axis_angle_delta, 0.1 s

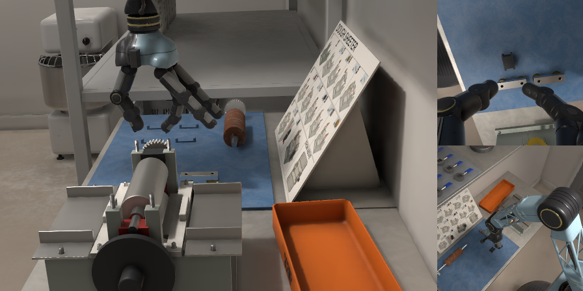R 615 53 130, 0 0 -100, 99 -12 0, 35, tips 0 -30 176, 30 124 158, 0 29 178, -30 125 157. Camera 892 -1083 503, -12 93 -35, 99 12 -4

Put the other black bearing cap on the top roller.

position: -0.3 1.3 -3.8; rotation: 0.04 -0.03 1.00 9.5; gripper: 3.6; thumb: 0.0 0.0 0.0; index: 0.0 0.1 -0.1; middle: 0.0 0.0 0.0; ring: 0.0 0.0 0.0
